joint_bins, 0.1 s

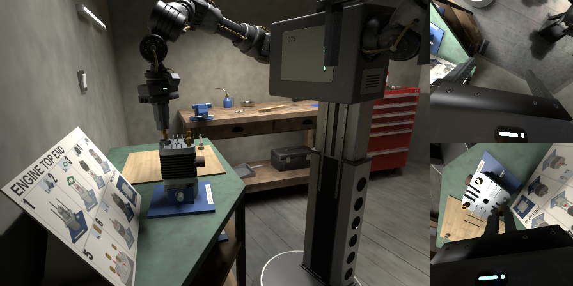R joints 112 2 -124 70 -65 32 -136, 614 -92 262, -1 0 -100, 91 41 -1, 12. L joints -31 140 37 101 -74 39 136, 485 409 427, 0 0 -100, 0 100 0, 110. Torso joints 853. Base. Camera 848 605 425, -48 -83 -30, -86 51 -4

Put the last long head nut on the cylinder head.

126 126 126 125 130 128 125 0 128 128 128 128 128 128 128 255 128 128 128 128
